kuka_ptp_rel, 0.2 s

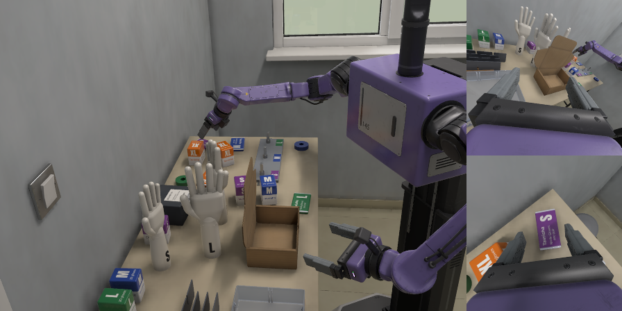R joints 153 120 30 92 14 76 28, 419 -711 77, 32 -51 -80, -84 -54 1, 79. L joints 156 56 -20 119 67 -63 60, 440 252 210, 41 -89 -19, -86 -45 23, 94. Torso joints 770. Base. Camera 875 992 896, -27 -84 -47, -94 34 -6

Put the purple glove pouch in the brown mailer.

R: PTP_REL {A1 3.55, A2 -3.15, A3 -7.34, A4 -6.41, A5 3.70, A6 -6.12, A7 3.84}
R: GRIP(73.0)
L: PTP_REL {A1 0.21, A2 -0.08, A3 -0.16, A4 0.08, A5 0.03, A6 -0.06, A7 0.06}
